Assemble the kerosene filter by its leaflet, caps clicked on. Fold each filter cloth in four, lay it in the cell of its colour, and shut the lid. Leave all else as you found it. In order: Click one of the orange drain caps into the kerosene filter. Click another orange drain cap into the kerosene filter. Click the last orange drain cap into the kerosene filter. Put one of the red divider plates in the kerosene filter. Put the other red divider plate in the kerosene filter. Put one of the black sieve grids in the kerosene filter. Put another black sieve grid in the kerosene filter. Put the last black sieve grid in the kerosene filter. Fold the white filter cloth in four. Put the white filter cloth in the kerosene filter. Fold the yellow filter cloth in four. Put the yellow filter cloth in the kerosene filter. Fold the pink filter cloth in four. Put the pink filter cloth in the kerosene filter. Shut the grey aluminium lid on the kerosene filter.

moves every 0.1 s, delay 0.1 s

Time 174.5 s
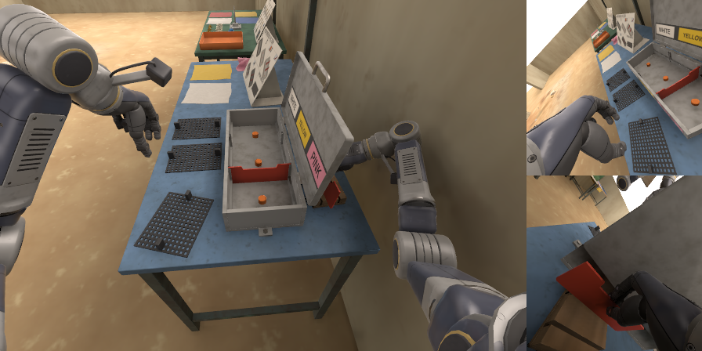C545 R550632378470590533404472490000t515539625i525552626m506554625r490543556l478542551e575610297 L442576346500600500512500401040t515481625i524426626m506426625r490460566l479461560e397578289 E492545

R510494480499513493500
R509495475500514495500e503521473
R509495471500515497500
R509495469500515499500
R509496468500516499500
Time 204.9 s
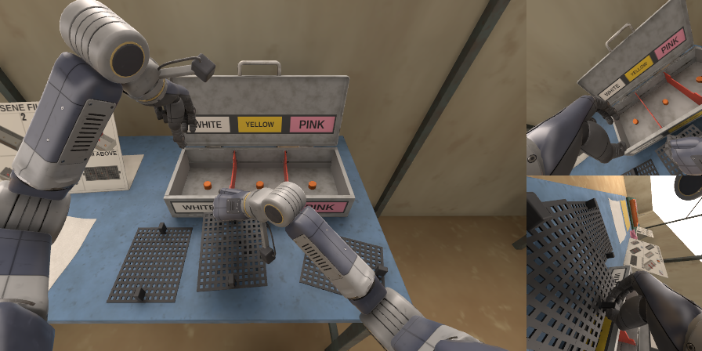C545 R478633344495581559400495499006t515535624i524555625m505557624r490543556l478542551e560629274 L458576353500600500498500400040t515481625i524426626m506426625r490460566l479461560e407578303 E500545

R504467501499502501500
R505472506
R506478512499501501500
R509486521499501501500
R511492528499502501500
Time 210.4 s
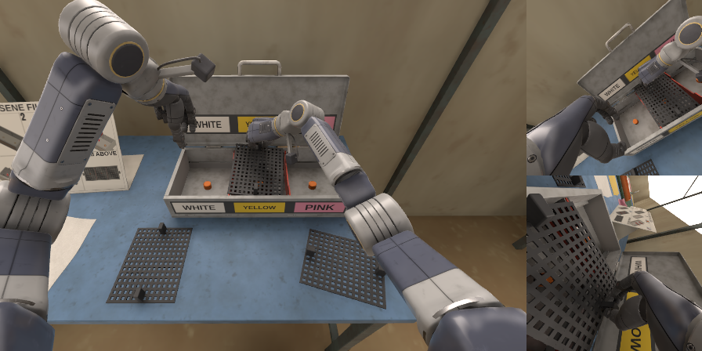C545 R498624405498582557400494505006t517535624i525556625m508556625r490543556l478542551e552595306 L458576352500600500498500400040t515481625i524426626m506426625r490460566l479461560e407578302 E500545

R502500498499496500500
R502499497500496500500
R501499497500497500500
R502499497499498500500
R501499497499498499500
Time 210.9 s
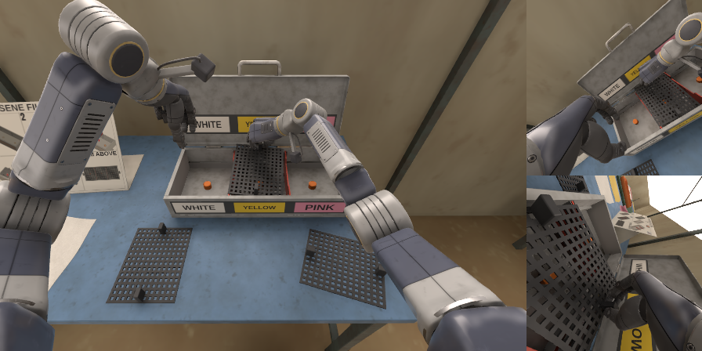C545 R499624405494582557400493500006t518535624i525556625m507556625r490543556l478542551e551594306 L458576352500600500498500400040t515481625i524426626m506426625r490460566l479461560e407578302 E500545

R501499497
R501499497500499500500
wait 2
R501498497t502536481
hold
R502497497
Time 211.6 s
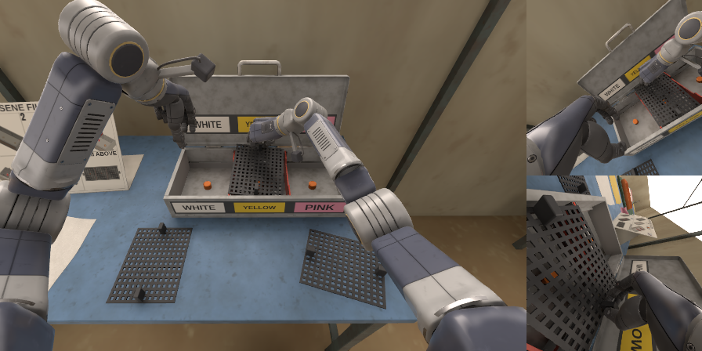C545 R499624405494582556400493498006t518535624i525557625m507556625r490543556l478542551e551593307 L458576352500600500498500400040t515481625i524426626m506426625r490460566l479461560e407578302 E500545

R502496497
hold
hold
R502498498
hold
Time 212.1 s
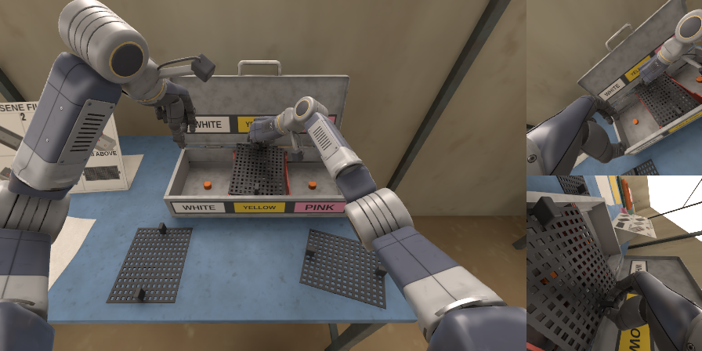C545 R499623405493582556400493498006t518536624i525557625m507556625r490543556l478542551e551593307 L458576352500600500498500400040t515481625i524426626m506426625r490460566l479461560e407578302 E500545

R501498498
hold
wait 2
R502499498t501536482i495479490
R503499498
R504498498
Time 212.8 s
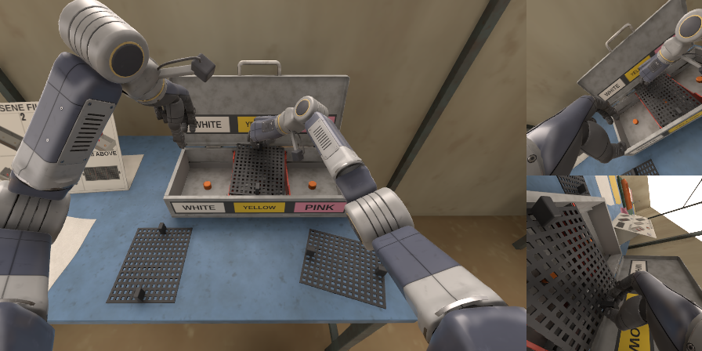C545 R500623405494582556400494498006t517536624i523557625m507556625r490543556l478542551e551592307 L458576352500600500498500400040t515481625i524426626m506426625r490460566l479461560e407578302 E500545

R505498498i499481491
R505499499
R503499499
R502498498
Rt503534483i499480491m498487495
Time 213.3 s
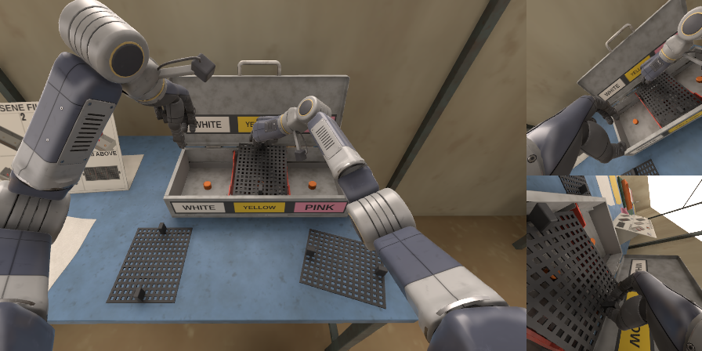C545 R501623405493582556400494498006t515537624i521558625m507557625r490543556l478542551e552593307 L458576352500600500498500400040t515481625i524426626m506426625r490460566l479461560e407578302 E500545

R501499498
Ri496479490m498486494
Rt501534482i491477488
hold
Rt505530484i493486493m499479489
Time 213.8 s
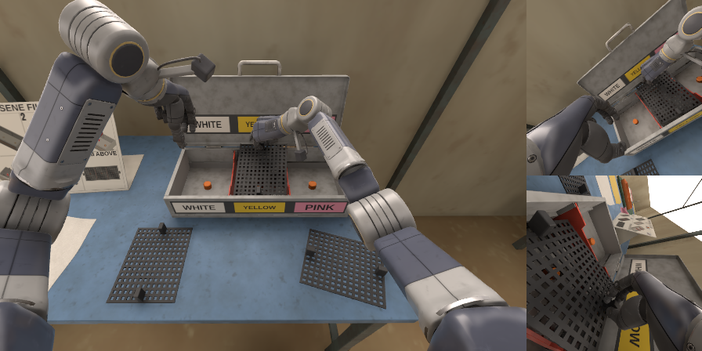C545 R502623405494582556400494498000t513540623i527550623m506560627r490543556l478542551e553593307 L458576352500600500498500400040t515481625i524426626m506426625r490460566l479461560e407578302 E500545

R500499498500499500500t508529485i496489495m499477487
R498499498i497491495m499476486
R497499497500498500500
R496499497500497500500
R496499497500497499500t511529485m497477487
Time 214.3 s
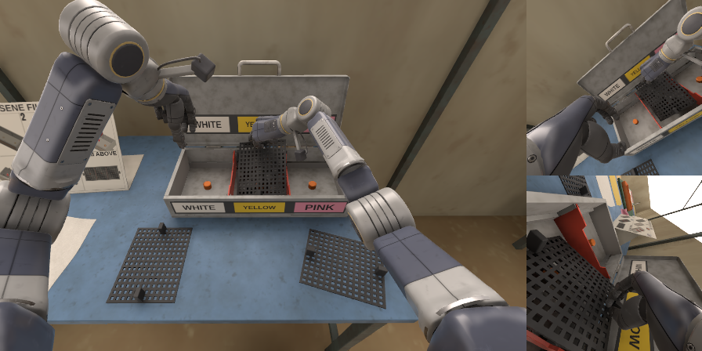C545 R501623405492582556400493496000t510541622i523548622m507561627r490543556l478542551e552592307 L458576352500600500498500400040t515481625i524426626m506426625r490460566l479461560e407578302 E500545

R497501497500498499500i498492496
R499504497
R500505498500499500500t513529485
R500505498
R500503498
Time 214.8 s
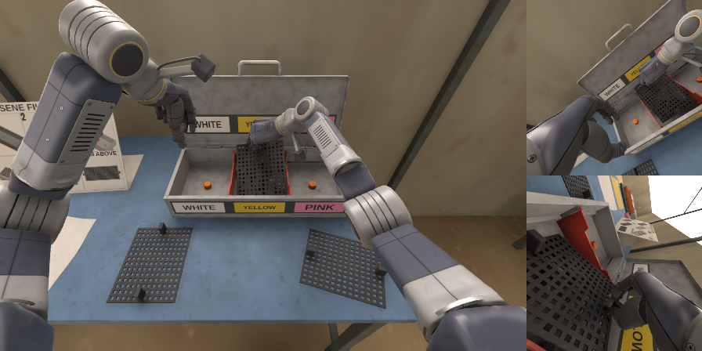C545 R499625404491583556400494493000t510541622i523548622m510561627r490543556l478542551e550591308 L458576352500600500498500400040t515481625i524426626m506426625r490460566l479461560e407578302 E500545

R501502498t513529484m495476486
hold
Rt514530484i497493497
Rt514523489i498497498m497478487
Rt513520491i499498499m498479488
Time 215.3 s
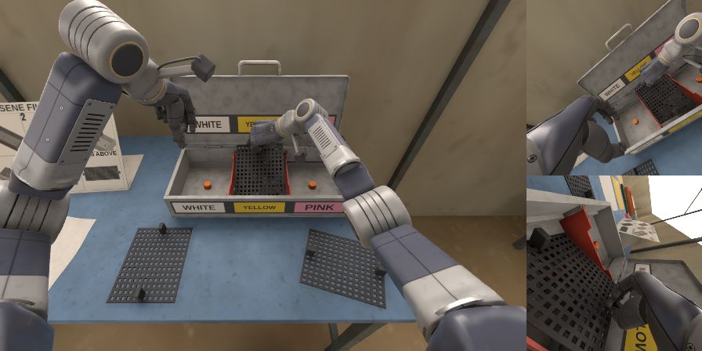C545 R499626404491583556400494492000t511541622i523549622m507561627r490543556l478542551e550591307 L458576352500600500498500400040t515481625i524426626m506426625r490460566l479461560e407578302 E500545

Rt513520491
Lt500503501i499495501m500504498
Lt500513502i497485502m499517488
Lt500523500i494478500m499529468
Rt509520491i499499500m500479488 Lt500526497i493478497m500524459
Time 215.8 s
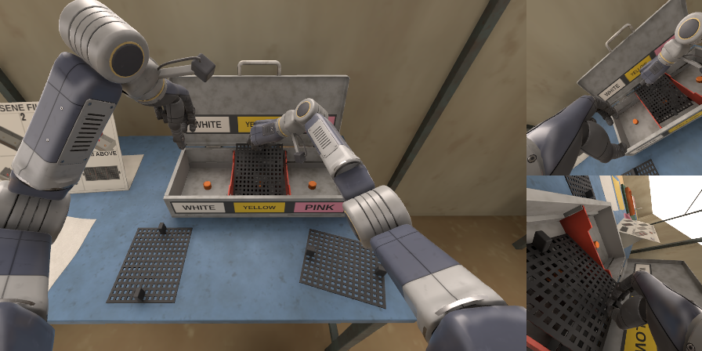C545 R499626404491583556400494492000t515540623i522549622m505560626r490543556l478542551e550591307 L458576352500600500498500400042t515483625i523422626m506429624r490460566l479461560e407578302 E500545

Lt500519497i494484496m501512465
hold
R500499498 Li499496499m500500493
hold
Lm500500499
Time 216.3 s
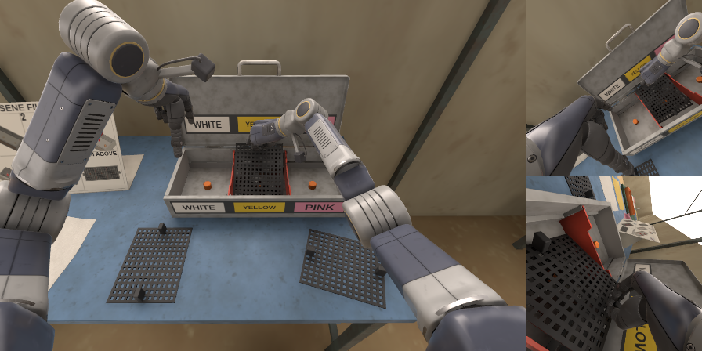C545 R499626404491583556400494492000t515540623i522549623m507560626r490543556l478542551e550591307 L458576352500600500498500400071t515512623i515394624m506457575r490460566l479461560e407578302 E500545

Rt508524489m498477486
Rt508528485i499496498m497475484 Lt500491501i500504501
Rt509530484m498474484 L501500499500501500500t501483502i500512502
Rt509531484i499495498m498473483 L502502499500503500500t500485501i500513501e495499497
L504504499501506499500t500488500i500514500e490496494
L506505499501509499500t500489500i500512500e487496492
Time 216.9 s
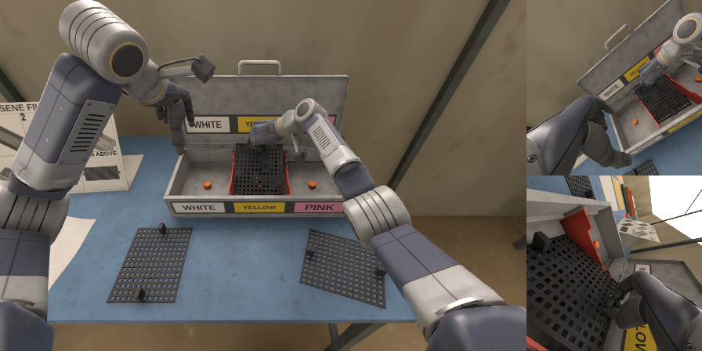C545 R499626404491583556400494492000t515540623i522549623m506560626r490543556l478542551e550591307 L459577352500600500496500400051t515498625i515405625m506457575r490460566l479461560e406578302 E500545

L508507499501511499500t500487500i500513500e488497492
L509509499501513499500t500487500i500513500
L509510499501515499500t500490500i500512500
L510510500502516498500t500499500i500504500
L510510500502516498500t501487497i501514497m500500498r500500498l500500498
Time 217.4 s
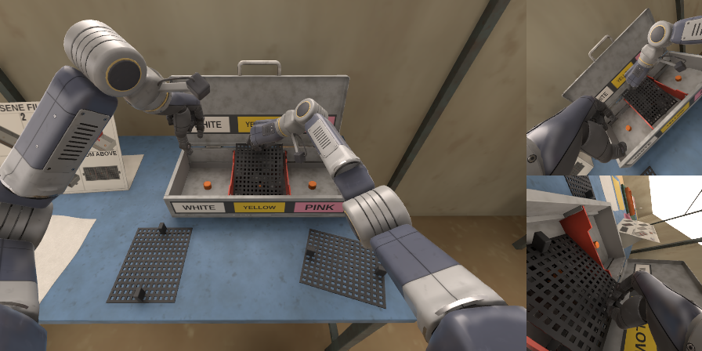C545 R499626404491583556400494492000t515540623i522549623m506560626r490543556l478542551e550591308 L463581353502600501474502403024t515480625i515426625m506457574r490460566l479461560e401579298 E500545

Rt508530484i499496498m498472482 L510511499501515499500t500497500i500503500m500499500r500500501l501500500
L510511499501515499500t501489498i501512498m500500499r500500499l500500499
L510510500501515499500t499504501i499496501m500500501r500500501l500500501
R500499499500501501500i499497499 L510510500501515498500
L510510500502516498500
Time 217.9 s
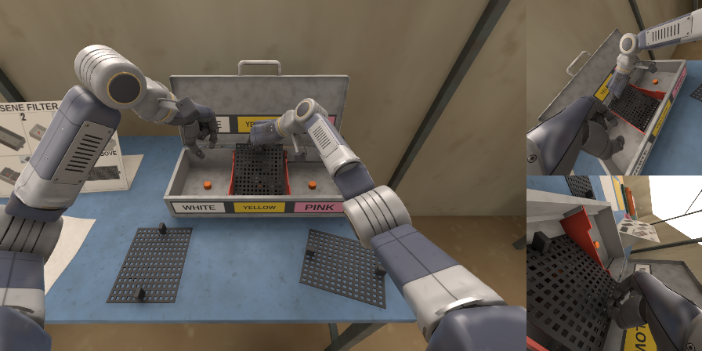C545 R499626404491583556400494492000t515540623i522549623m506560626r490543556l478542551e550591307 L468587353505600502447505415010t516471623i516436624m506457573r490460565l479461559e402587296 E500545

L510511499502516499500t500502500
L510511499501515499500
L511511499501515499500
R501499498 L511510500501516499500
Rt507530485i500498499m498471481 L510510500501516498500
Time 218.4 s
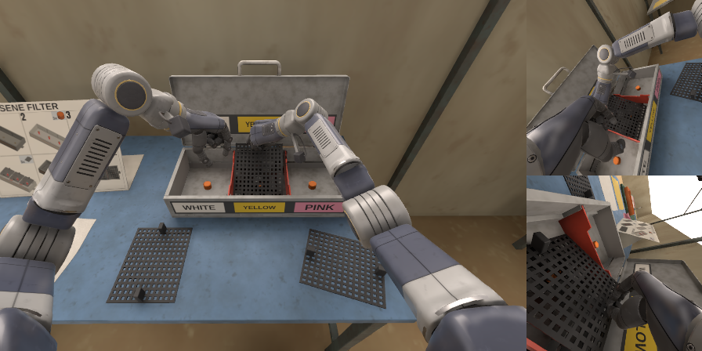C545 R499626404491583556400494493000t515540623i522549623m506560626r490543556l478542551e550591308 L474593353508600503425508435018t515477624i515430625m506457574r490460566l478461560e404593296 E500545

L510510500502515498500
L510510500502515499500
L510510500501515499500
L510510499501515499500
L510511499501515499500
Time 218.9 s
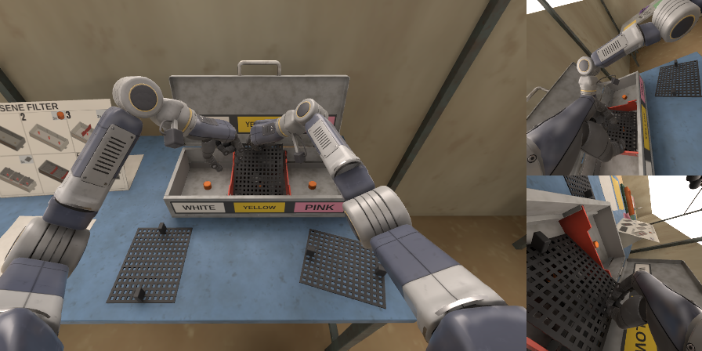C545 R499626404491583556400494493000t515540623i523548623m506560626r490543556l478542551e550591307 L479599354511599502409511460018t515477624i515430625m506457574r490460566l478461560e409596297 E500545

L509511500501516498500
L510510500502516498500
Ri499499500m498471480 L510510500502515499500
L510511500501515499500
L510514502501513499500
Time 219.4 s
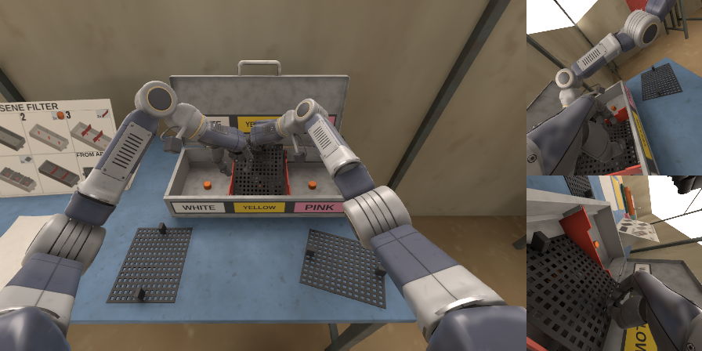C545 R499626404491583556400494493000t515540623i522549623m506560626r490543556l478542551e550592307 L485606354515599501402514489018t515477624i515430625m506457574r490460566l478461560e414597299 E500545

L511518505501511499500
L513526510
L514533514500502500500
L513536515e515502505
L512535515
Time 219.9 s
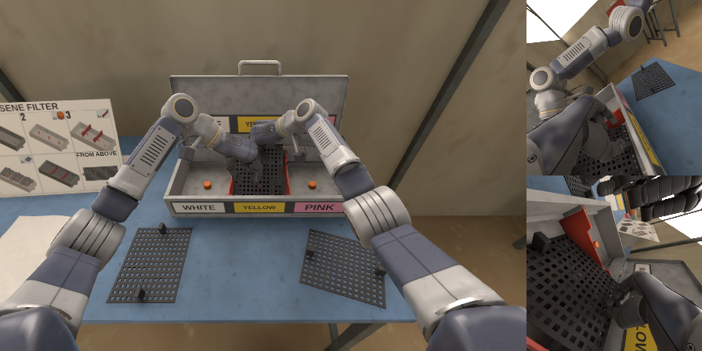C545 R499626404491583556400494493000t515540623i522549623m506560626r490543556l478542551e550591307 L491618359516599499401516505018t515477624i515430625m506457574r490460566l478461560e422598302 E500545

L508530512501500500500
Rt506529485i500500499 L505525508
L502517505
L500510502
hold
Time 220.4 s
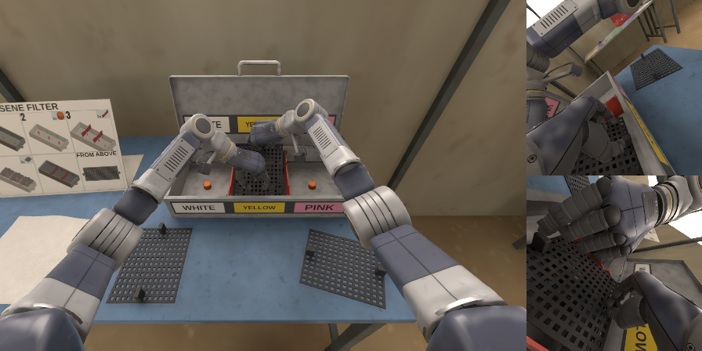C545 R499626404491583556400494493000t515540623i522549623m506560626r490543556l478542551e550592307 L495634365516599499401516505018t515477624i515430625m506457574r490460566l478461560e428600303 E500545

hold
hold
hold
L501502499
L501505500
L500510501
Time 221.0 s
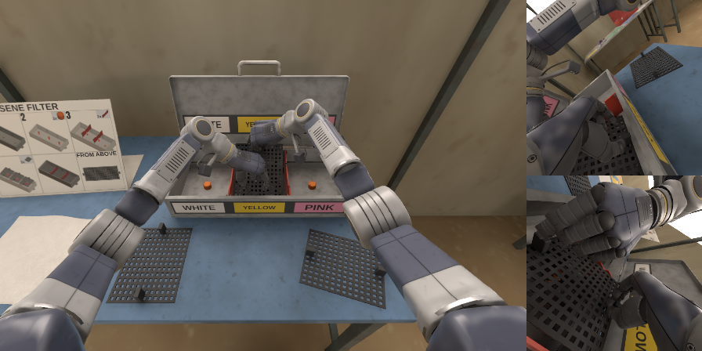C545 R499626404491583556400494493000t515540623i522549623m506560626r490543556l478542551e550592307 L495635365516599499401516505018t515477624i515430625m506457574r490460566l478461560e428601303 E500545

L500514502
L501517502
L501516502
L500511502
Rt505529485i500500501 L500506501
